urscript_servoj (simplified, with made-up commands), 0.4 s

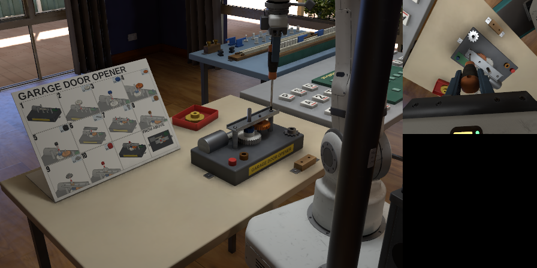R joints 15 7 102 0 70 -74, 497 -119 291, 1 0 -100, -85 52 -1, 31. Torso joints 398. Base. Camera -491 636 645, 80 -41 -44, -47 -88 -3
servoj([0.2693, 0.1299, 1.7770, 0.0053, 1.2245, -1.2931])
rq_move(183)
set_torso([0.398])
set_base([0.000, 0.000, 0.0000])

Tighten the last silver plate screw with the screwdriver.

servoj([0.2688, 0.1313, 1.7860, 0.0069, 1.2149, -0.3689])
rq_move(205)
